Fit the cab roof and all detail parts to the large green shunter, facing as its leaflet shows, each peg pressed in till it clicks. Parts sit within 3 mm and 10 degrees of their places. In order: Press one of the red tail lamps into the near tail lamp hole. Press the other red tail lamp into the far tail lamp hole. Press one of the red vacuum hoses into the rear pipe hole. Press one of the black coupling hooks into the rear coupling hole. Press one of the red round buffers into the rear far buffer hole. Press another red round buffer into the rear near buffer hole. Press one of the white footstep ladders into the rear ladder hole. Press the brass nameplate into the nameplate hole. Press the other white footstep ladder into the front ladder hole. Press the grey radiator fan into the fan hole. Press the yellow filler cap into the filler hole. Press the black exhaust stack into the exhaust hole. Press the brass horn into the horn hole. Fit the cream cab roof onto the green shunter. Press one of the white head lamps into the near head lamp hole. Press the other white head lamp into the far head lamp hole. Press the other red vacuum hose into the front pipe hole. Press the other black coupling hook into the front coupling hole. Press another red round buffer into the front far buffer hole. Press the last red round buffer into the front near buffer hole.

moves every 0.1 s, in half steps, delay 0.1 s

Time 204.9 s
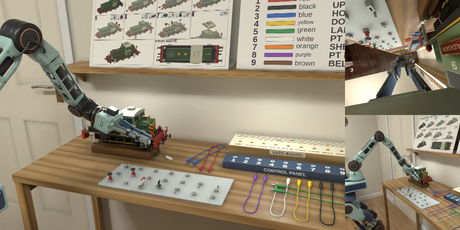C517 R466609542587537466536499593011e385515514

R413470557e464494523
R413470557e465498524
R413470559500500497500e464500526
R415470561500500497500e467504529
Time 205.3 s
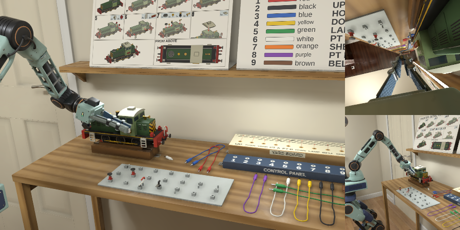C517 R444601555587535466536500593011e375513520

R416472562
R419472565499500499500
R420474567
R421478571
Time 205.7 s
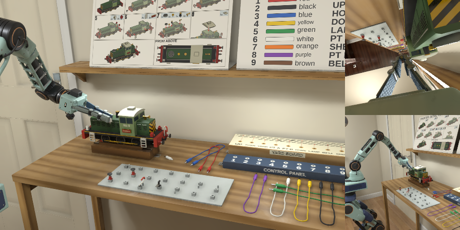C517 R428596567588535466536500593011e369514525

R425482573500498497500
R428490578e472540549
R435502583e464548553
R458526584501498501500e460556557
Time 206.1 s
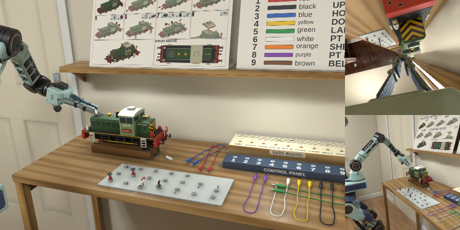C517 R411592583588534467535499594011e362521534

R476548580503498503500
R499556564504500507500
R513554549505502509500
R516542532505502509500
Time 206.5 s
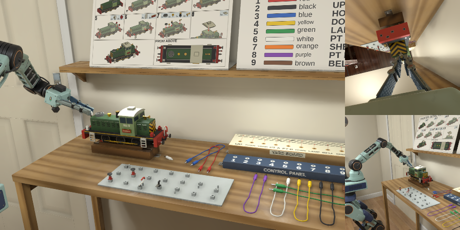C517 R405600600587537467536500593011e356535546

R512532519504502507500
R508516509501500504500
hold
hold
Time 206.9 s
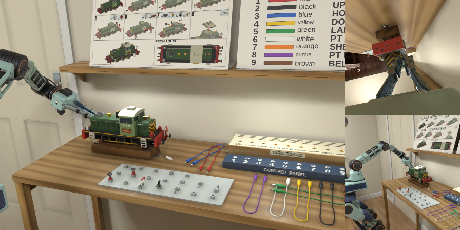C517 R407607605584542466538499592011e357541549

hold
R506500497
R511502495500500497500
R509506495
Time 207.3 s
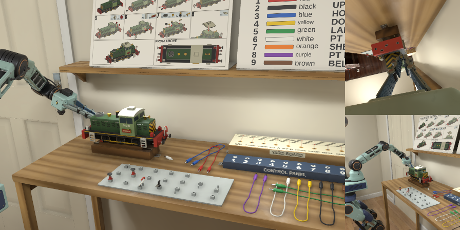C517 R408607605584542466538499593011e357541549

R503510497
R500510500
R500510500
R500514500
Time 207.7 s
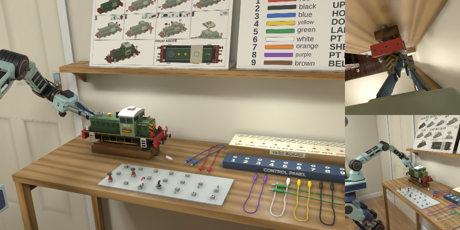C517 R409609604585541466538499593011e358542550

R500516500
R500512500
hold
hold
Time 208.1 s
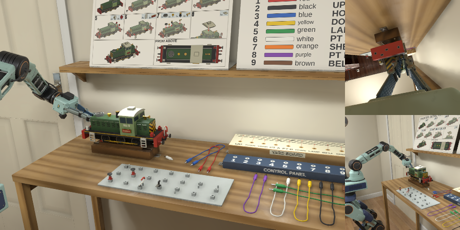C517 R409611604585541466538499593011e357543550

R500516500
R500526500
R500532500
R499530501
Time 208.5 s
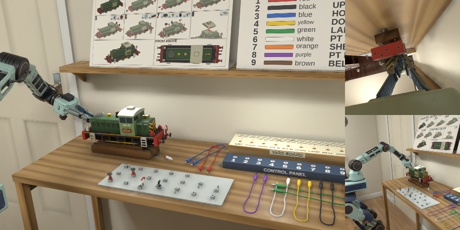C517 R409612604585539466538498593011e357544551

hold
R499526501
R499514501
R500500500
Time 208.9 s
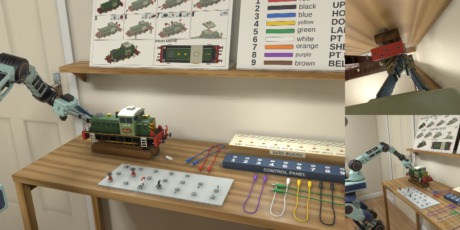C517 R409612604586539466538498593011e357545551

R500494500
R499492501
hold
hold
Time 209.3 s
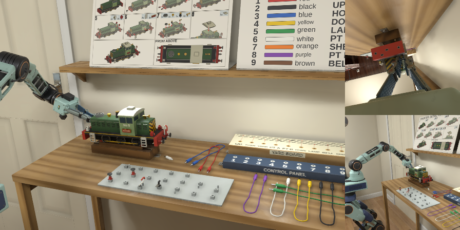C517 R409612604585541466538499593011e357543550

hold
hold
hold
R500498500
hold
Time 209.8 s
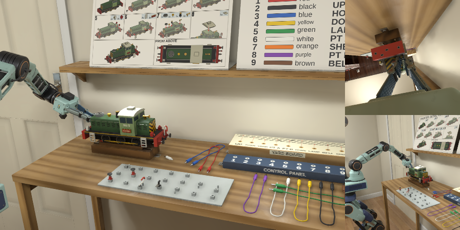C517 R409611604584541466538499593011e357543550

hold
R500498500500500500510
hold
hold
hold
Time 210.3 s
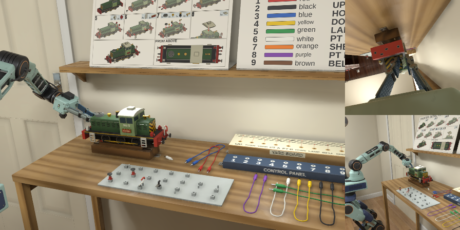C517 R409611604584542466538499593021e357543550

R496500501
R489496505
R481492506
R477488508
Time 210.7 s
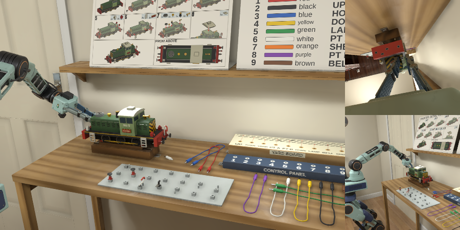C517 R407610605584541466538499593021e357543550

R476484498503506497500
R472484476507514496500
R475484447510520496500
R477482420514526498500e499446473
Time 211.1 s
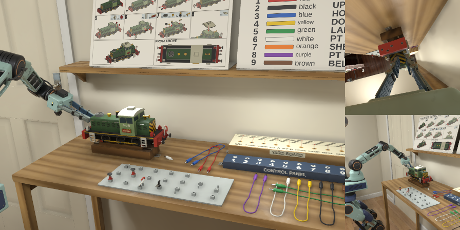C517 R401607600582541461545494589021e354540549

R492486404517530501496
R508494400517534503500
R527502400515536508500
R541508409515534508500
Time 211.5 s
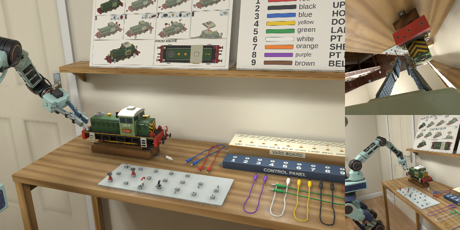C517 R402605579571548449564484575017e359526540

R552510413517534509500
R558512418517534509500
R562512420518534508500
R565514423520532509500
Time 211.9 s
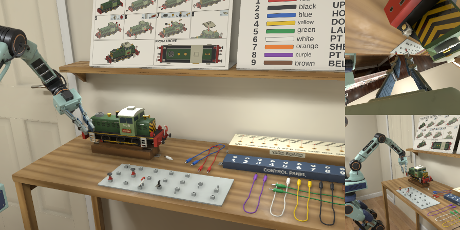C517 R414608561555559441581480555017e368519530

R566512424518530510500
R566512424518532510500e548480446
R565514426518532508500e547484445
R568514426518530508500
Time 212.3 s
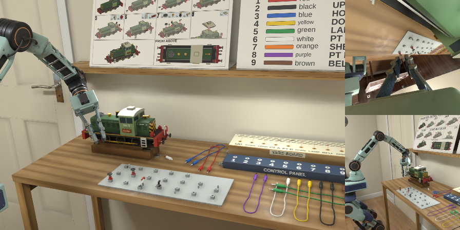C517 R429611545536571439593480532017e378514518

R568516426520530509500
R566514427520530509500
R565514429518530508500
R565516429518530508500
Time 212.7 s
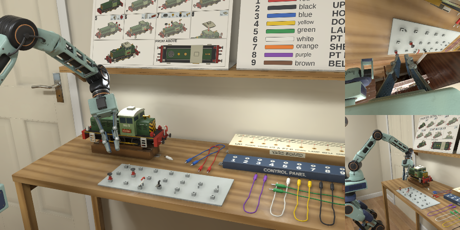C517 R442613531520580443598483510017e385513510

R564518431520530506500
R563518433520530506500
R560520435518530508500
R557522438518528508500
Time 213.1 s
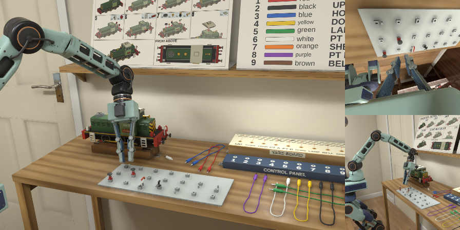C517 R457618514501589454598490482017e396515498

R548524446517526506500
R537522460515522505500
R523520475511518503500
R515516483508512503500
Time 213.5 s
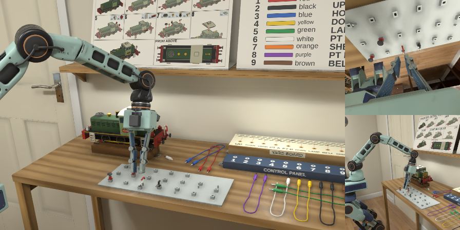C517 R465622506490593464594497466017e403519492

R507510490504506502500
R503504497
hold
hold
hold
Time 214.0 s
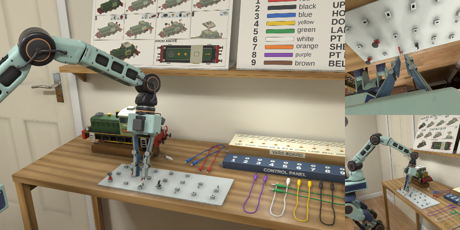C517 R467624504488594467593499462017e405521490

R497520500500502500500
R494538500500502503500
R497536500e516518496
R500522500
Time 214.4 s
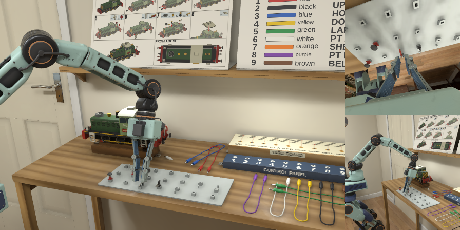C517 R466629504486593467592500462017e407523491

R500510500
R500504500
hold
R500500500500500500483
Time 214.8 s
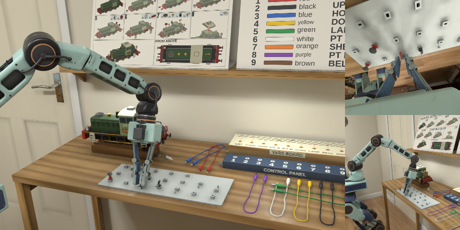C517 R466631504486593467592500462017e408524490

hold
hold
hold
hold
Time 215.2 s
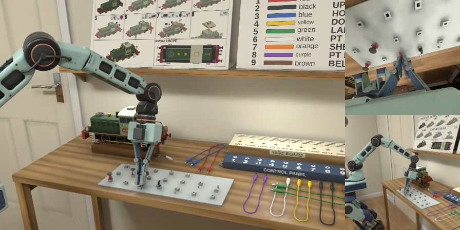C517 R466631504486593467592500462004e408524490

hold
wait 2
R500494500
R500488500
R500482500
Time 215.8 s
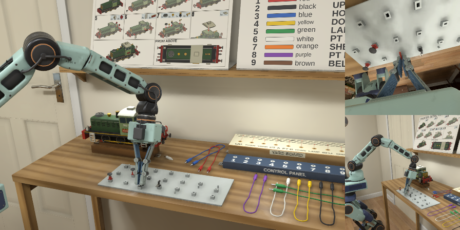C517 R466631504486593467592500462003e408524490

R500478500
R500484500
hold
hold
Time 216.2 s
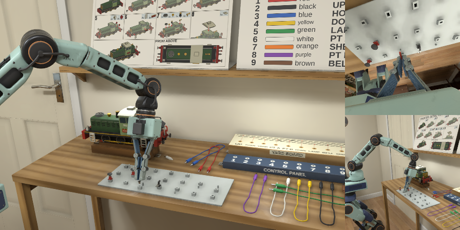C517 R466627504487593467592500462003e407523490

R491492508503506492500
R479482522506512483500
R465476536509516478500
R456478547512520475500
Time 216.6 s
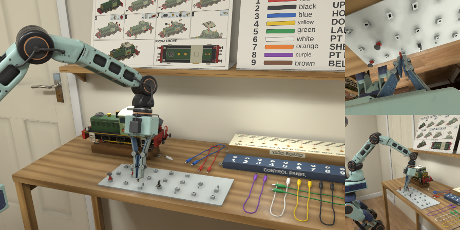C517 R464625506491595470590495458003e403518489

R450482552511522473500
R443484556512522472500
R440488562512522472500
R439488563512522472500
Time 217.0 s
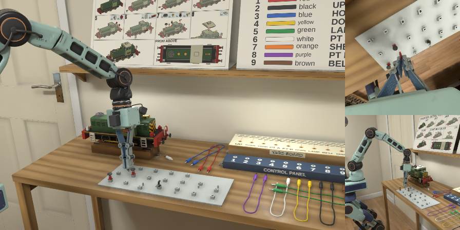C517 R452621519509597479578480441003e384504491

R440492562511522473500
R439492563512522475500
R436492563512524472500
R436492563512524472500
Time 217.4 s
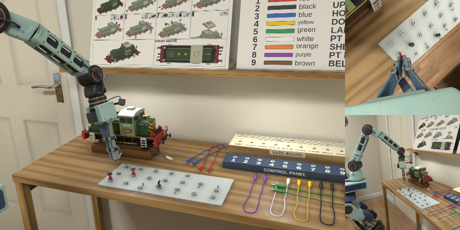C517 R438619532526595485562471427003e370498495

R437492564512522472500
R437492564512522472500e458494523
R439494563512522472500e465500527
R437492564512524472500
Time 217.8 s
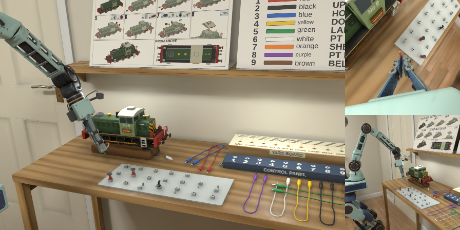C517 R426618544542590487545467417003e362497498

R437492564512524472500
R439494563512522472500
R439494563512522472500
R439494563511522471500
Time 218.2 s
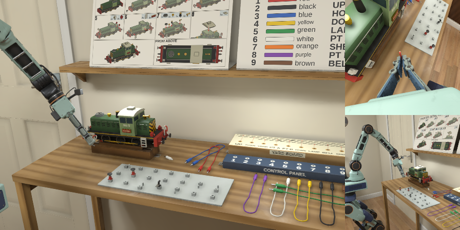C517 R412616558558581487523468408003e354499507

R440494565512522469500
R443494565514522471500
R444494566512522472500
R448498568512522472500
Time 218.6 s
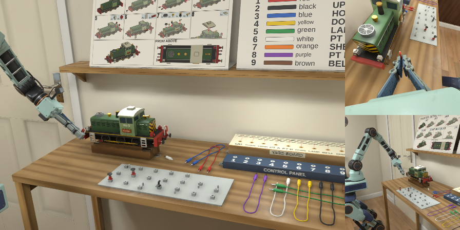C517 R399614572571568483501474403003e346506522

R458502567512520469500e464568575
R470504567512520469500
R484508562512520469500
R498510554512520472500
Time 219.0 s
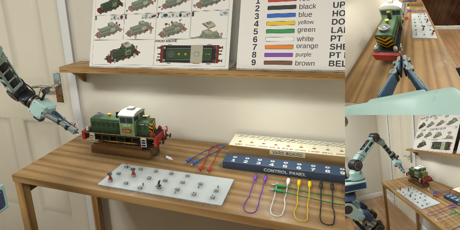C517 R390614587581553475480485403003e338521538

R509508541512516475500
R513506526508512479500
R514504515505508485500
R511504509505506490500
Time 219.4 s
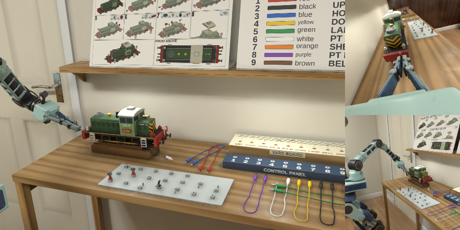C517 R390616596586540467465498406003e333536548

hold
hold
hold
R510502496
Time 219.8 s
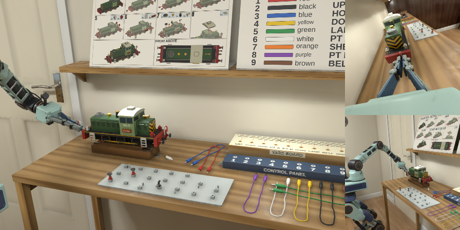C517 R392616597586537466463501407003e333540550

R517506492
R516504493
R510500496
R513500496
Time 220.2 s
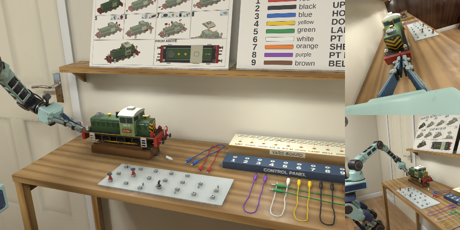C517 R394617596586537466463501407003e334539550

R516500493
R514500495
hold
hold
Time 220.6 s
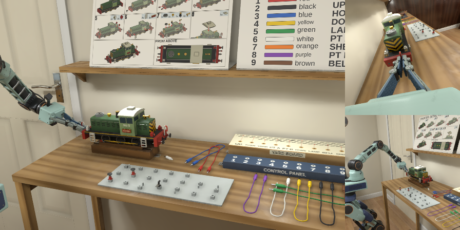C517 R396617595586537466463501407003e335538550

hold
R510502496
R519502494
R523502492
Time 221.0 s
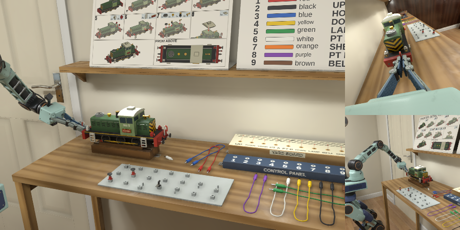C517 R396617595586537466463501407003e335538550

R527502491
hold
R524502491
R514502495
R504502499
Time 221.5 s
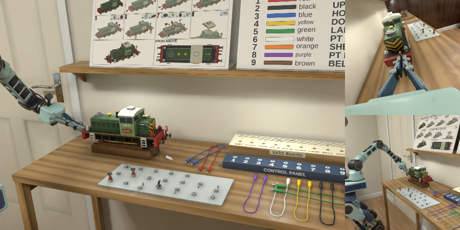C517 R396617595586537466463501407003e335538549

R501502501
R501502501
hold
R501500501500500500500
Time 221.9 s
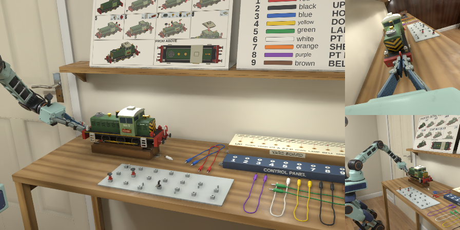C517 R396617595586537465462501407003e335539550

hold
hold
R499500501
hold
R497500503
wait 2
R497500503500500500510
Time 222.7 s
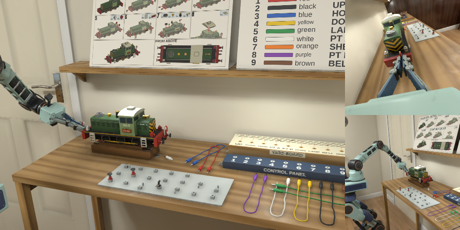C517 R396617595586536465462501407003e335539550

R497500503500500500507
hold
hold
R496500501
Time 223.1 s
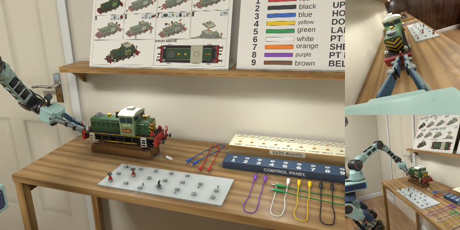C517 R396617596586536465462501407013e334539550

R489500502
R481502506
R478502509
R477500502498496504500
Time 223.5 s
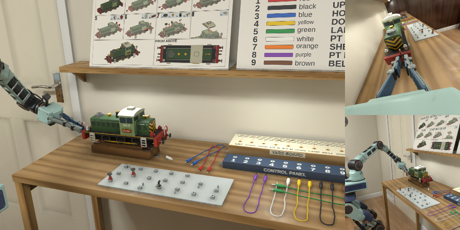C517 R393617597586536465462501407013e333540550

R475500488497492511500e503468483
R481500465492488518500
R495500445488484525500
R509500425488482531504
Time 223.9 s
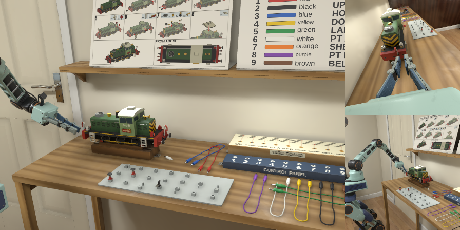C517 R389617590584545471472491404013e335529544

R524500414488482531500
R540502414486482532500
R552502421486482532500
R562500428488482531500
